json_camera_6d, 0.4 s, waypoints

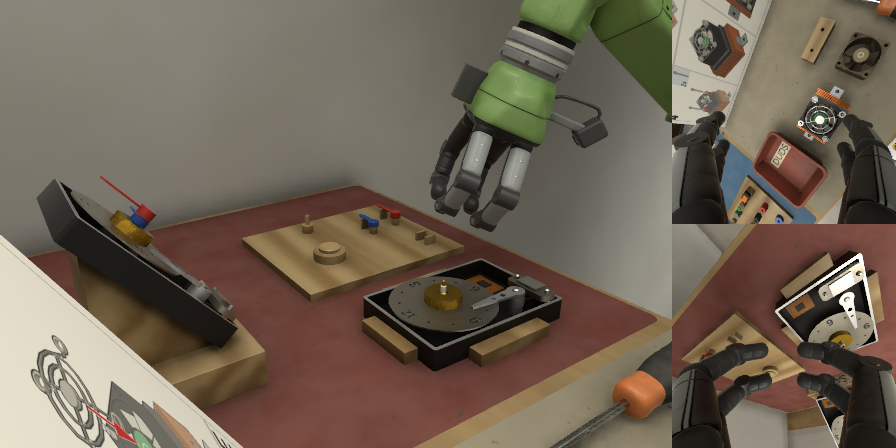R 115 -9 559, -38 86 35, -7 35 -93, 28, tips 18 -23 130, 18 21 130, -18 21 130, -18 -21 130. L 312 67 148, -36 92 15, 48 5 87, 126, tips 18 74 147, 18 -74 147, -18 -74 147, -18 74 147. Camera 273, -3 -93 -37
{"right": {"position": [0.115, -0.009, 0.559], "rotation": [0.924, 0.376, 0.076, -0.066, 0.353, -0.933], "gripper": 0.028, "thumb": [0.018, -0.023, 0.130], "index": [0.018, 0.021, 0.130], "middle": [-0.018, 0.021, 0.130], "ring": [-0.018, -0.021, 0.130]}, "left": {"position": [0.312, 0.067, 0.148], "rotation": [-0.796, -0.387, 0.464, 0.485, 0.050, 0.873], "gripper": 0.126, "thumb": [0.018, 0.074, 0.147], "index": [0.018, -0.074, 0.147], "middle": [-0.018, -0.074, 0.147], "ring": [-0.018, 0.074, 0.147]}}

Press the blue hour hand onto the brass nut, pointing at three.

{"right": {"position": [0.081, -0.028, 0.609], "rotation": [0.800, 0.528, -0.284, -0.499, 0.324, -0.804], "gripper": 0.030, "thumb": [0.018, -0.023, 0.131], "index": [0.018, 0.023, 0.131], "middle": [-0.018, 0.024, 0.131], "ring": [-0.018, -0.024, 0.131]}, "left": {"position": [0.312, 0.067, 0.148], "rotation": [-0.796, -0.387, 0.465, 0.485, 0.050, 0.873], "gripper": 0.126, "thumb": [0.018, 0.074, 0.147], "index": [0.018, -0.074, 0.147], "middle": [-0.018, -0.074, 0.147], "ring": [-0.018, 0.074, 0.147]}}
